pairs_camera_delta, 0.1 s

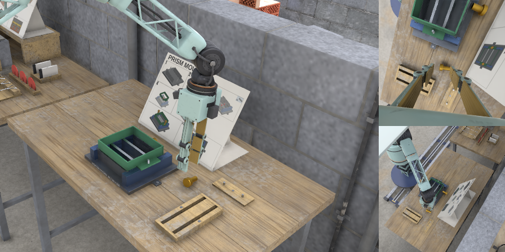R 0 106 1392, -15 89 43, 54 -29 79, 56. Base. Camera 912, 5 -85 -52

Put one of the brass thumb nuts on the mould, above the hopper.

position x=-1 y=+2 z=-3 rotation rx=+11.1 ry=-7.6 rz=-3.7 | base forward=+0 left=+0 turn_left=+0.0
